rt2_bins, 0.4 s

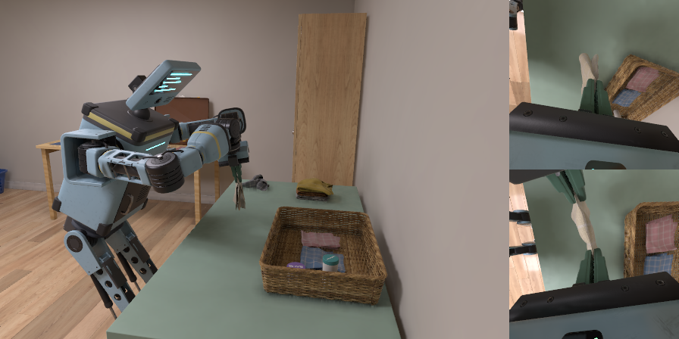R 510 -50 238, 13 27 -95, 97 18 18, 3. L 489 44 237, 21 -19 -96, 97 17 18, 3. Base. Camera 821 -1345 622, -18 95 -25, 98 19 1

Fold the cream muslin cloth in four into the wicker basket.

0 126 125 136 133 123 96 253 140 129 135 133 123 96 253 128 128 128
